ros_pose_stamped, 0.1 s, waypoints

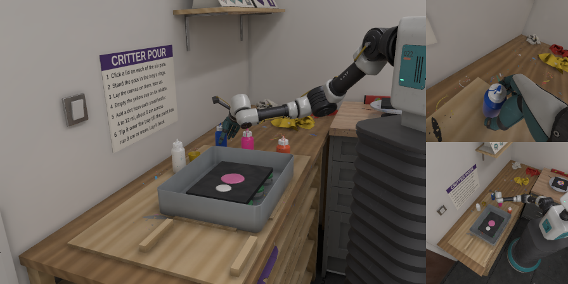R 380 -688 80, 37 -18 -91, -45 -89 0, 72, tips 15 4 124, 21 91 125, 4 90 125, -13 91 121, -27 91 109. Base. Camera 847 756 568, -27 -91 -32, -95 30 -4
pose: {position: {x: 0.3799, y: -0.6877, z: 0.0797}, orientation: {x: 0.951, y: -0.224, z: 0.208, w: 0.048}}
gripper: {position: 0.0716}
thumb: {thumb_x: 0.0152, thumb_y: 0.0038, thumb_z: 0.1241}
index: {index_x: 0.0210, index_y: 0.0906, index_z: 0.1254}
middle: {middle_x: 0.0039, middle_y: 0.0902, middle_z: 0.1250}
ring: {ring_x: -0.0126, ring_y: 0.0908, ring_z: 0.1214}
little: {little_x: -0.0275, little_y: 0.0909, little_z: 0.1086}
base: {forward: 0.0000, left: 0.0000, turn_left: 0.000}

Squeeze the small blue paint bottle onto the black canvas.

pose: {position: {x: 0.3850, y: -0.6897, z: 0.0676}, orientation: {x: 0.951, y: -0.222, z: 0.211, w: 0.048}}
gripper: {position: 0.0479}
thumb: {thumb_x: 0.0153, thumb_y: 0.0172, thumb_z: 0.1241}
index: {index_x: 0.0210, index_y: 0.0781, index_z: 0.1255}
middle: {middle_x: 0.0039, middle_y: 0.0777, middle_z: 0.1250}
ring: {ring_x: -0.0126, ring_y: 0.0783, ring_z: 0.1214}
little: {little_x: -0.0274, little_y: 0.0787, little_z: 0.1093}
base: {forward: 0.0001, left: -0.0004, turn_left: 0.001}
